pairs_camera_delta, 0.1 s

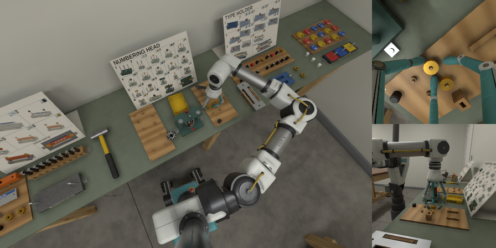R 138 -111 949, 0 36 93, 66 -70 27, 40, tips 0 -27 200, 23 13 199, -23 13 199. Camera 869, 0 -36 -93

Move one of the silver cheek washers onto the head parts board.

position x=+0 y=+0 z=+0 grip=+6 thumb thumb_x=+0 thumb_y=-2 thumb_z=+0 index index_x=+2 index_y=+1 index_z=+0 middle middle_x=-2 middle_y=+1 middle_z=+0
